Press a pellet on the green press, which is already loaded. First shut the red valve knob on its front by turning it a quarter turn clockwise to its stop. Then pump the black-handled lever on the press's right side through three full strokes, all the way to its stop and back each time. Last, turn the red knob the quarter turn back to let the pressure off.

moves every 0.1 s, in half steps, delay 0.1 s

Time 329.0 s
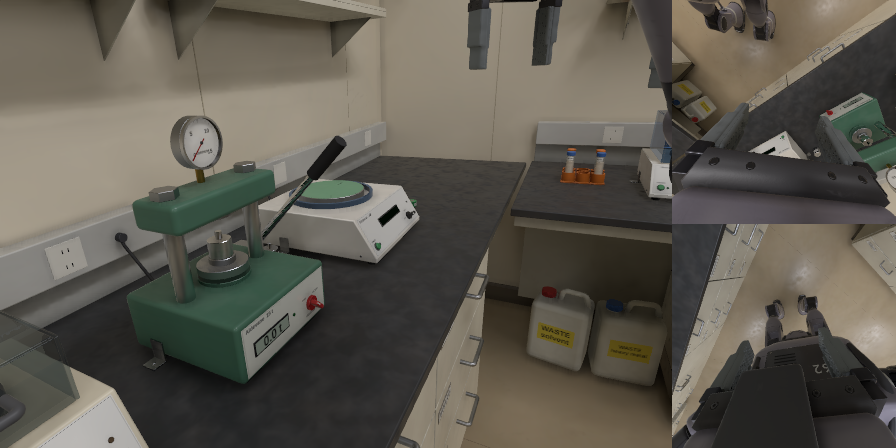C521 R639514423500600500596500529094e709473438 L561503405501600500404501472094e559470337

hold
L494508500503490503500e490510495
L484520502509474507500e478522486
L469534502516458509500
L459546504523444511500
L451554505529432511500
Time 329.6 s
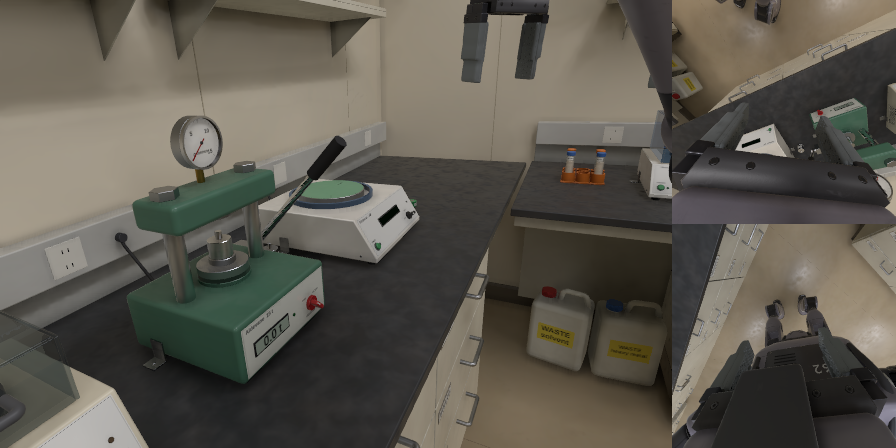C521 R639514423500600500596500529094e709473438 L556510406493599510416499445094e555475331

L446562504535424509500
L442568504541422502500e496540442
L442570504545422495500
L446568504546424486500
L449570505549426476460e505544447
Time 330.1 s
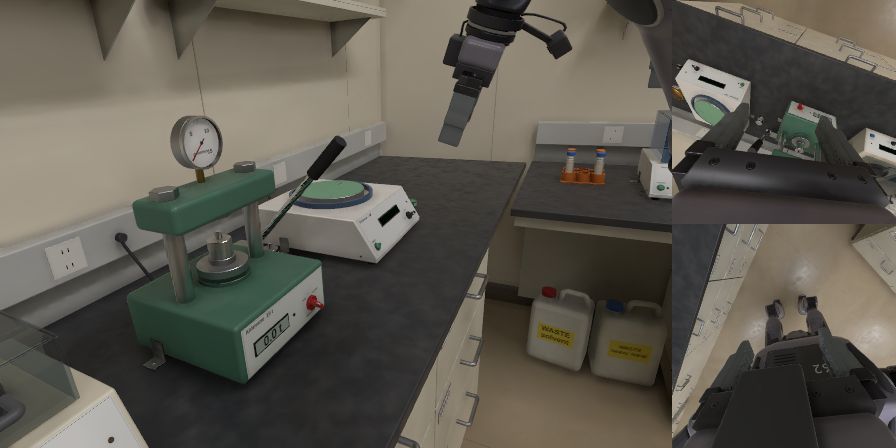C521 R639514423500600500596500529094e709473438 L541528408478591535472529408094e553487316

L451568505550430467460e512538449
L455564503549434459460e516532454
L458562502549436453500
L461558503548440451460
L463554503550442448475
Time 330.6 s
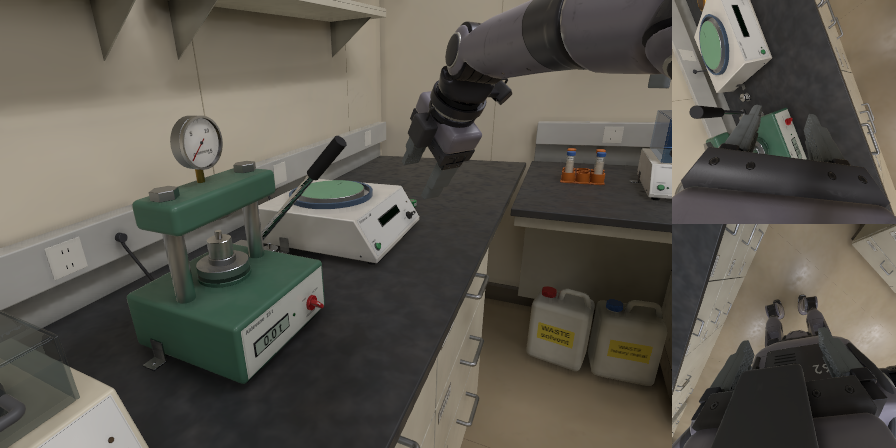C521 R639514423500600500596500529094e709473438 L530546410482577561543562434052e556496305

L465552502548444445500
L465550502548446445500
L463550503548446445500
L463550503546444445500
L462550501546444445500
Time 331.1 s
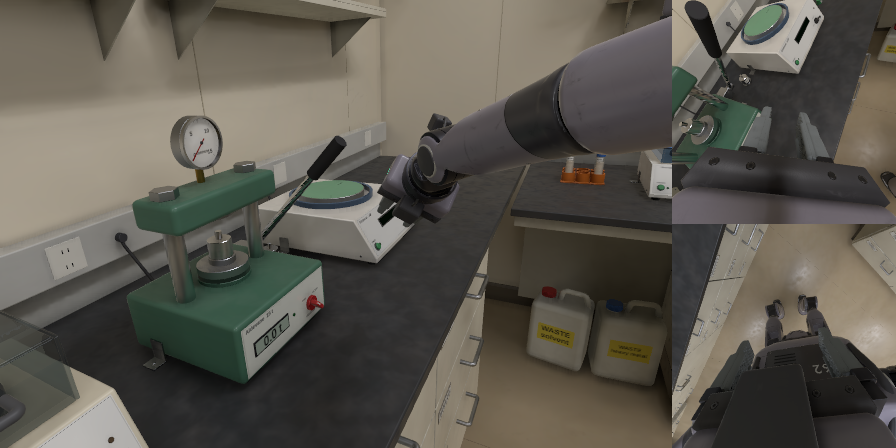C521 R639514423500600500596500529094e709473438 L521560411480554582591541495036e556500303

L461552499546444443500
L457554498545444446500
L454558497542442445500
L454562495542442445500e460554525
L454568495545442446500e459564527
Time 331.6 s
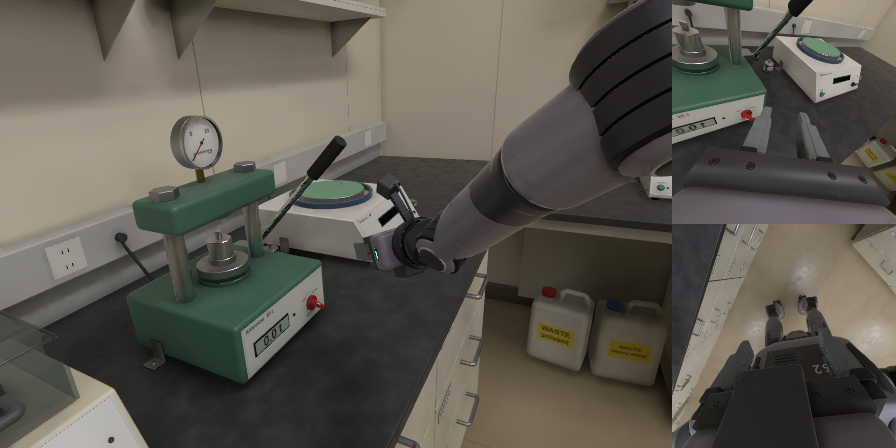C521 R639514423500600500596500529094e709473438 L510575410459536584584481550036e546508310

L453572493545440448500e458564536
L456568495541446454500
L462558494536456464500
L471546495527466474500
L478532497519476483500
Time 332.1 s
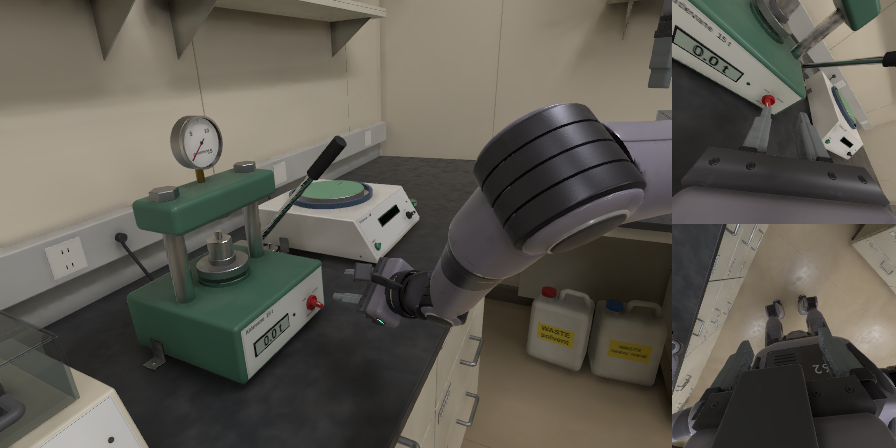C521 R639514423500600500596500529094e709473438 L499592409436529571540434563036e537522321

L487520498512486492500
hold
hold
L499502503
L490514514
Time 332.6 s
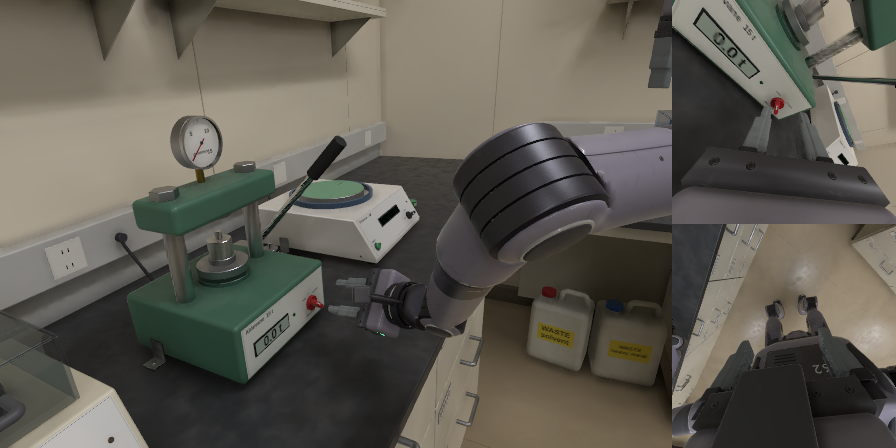C521 R639514423500600500596500529094e709473438 L497594409433528569534429562036e535524323

L478530529500502500500
L470538540499504498500
L467538544500504500500
L467528539
L473520531
